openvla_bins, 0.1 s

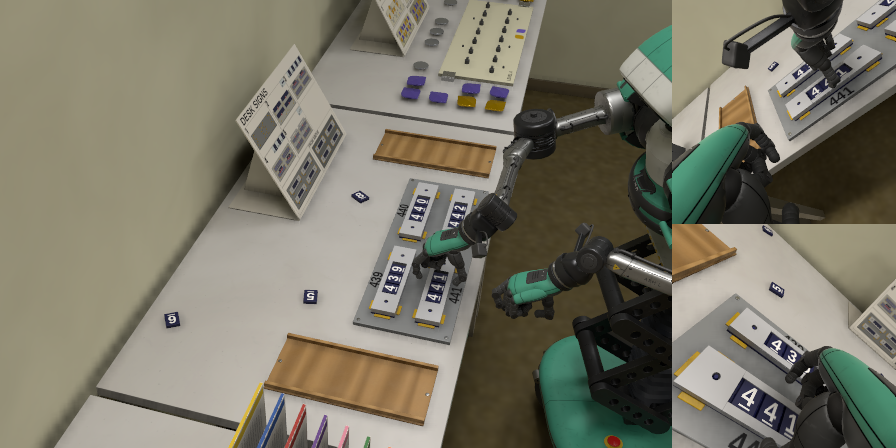R 223 120 1783, 0 79 62, -96 -17 22, 43, tips 16 7 119, 15 88 121, 6 43 74, -10 40 66, -21 39 60. L 366 180 1607, 0 78 62, 96 17 -22, 30, tips 16 -16 107, 16 -78 108, 6 -43 74, -10 -40 66, -21 -39 60. Base. Camera 2023, 0 -79 -62

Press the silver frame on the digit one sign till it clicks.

128 115 118 128 128 128 120 128 128 128 128 128 127 128 128 128 128 128 128 128 128 128 128 128 128 128 128 128 79 128 128 128 128 128 128 128 128 128 128 128 128 128 128 128 128 128 128
